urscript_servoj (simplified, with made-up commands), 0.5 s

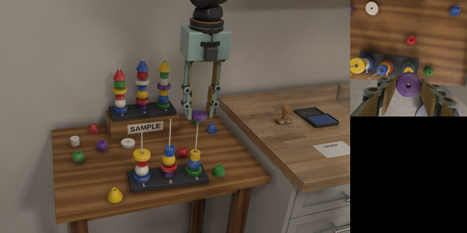R joints -29 35 110 0 35 34, 651 350 249, 0 0 -100, -7 -100 0, 51. Torso joints 253. Base. Camera -197 729 720, 83 -30 -47, -31 -95 5
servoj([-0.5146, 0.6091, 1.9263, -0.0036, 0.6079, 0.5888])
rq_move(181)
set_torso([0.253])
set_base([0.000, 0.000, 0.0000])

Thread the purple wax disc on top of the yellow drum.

servoj([-0.5144, 0.6721, 1.9462, -0.0038, 0.5243, 0.5890])
rq_move(189)
set_base([0.000, 0.000, 0.0001])
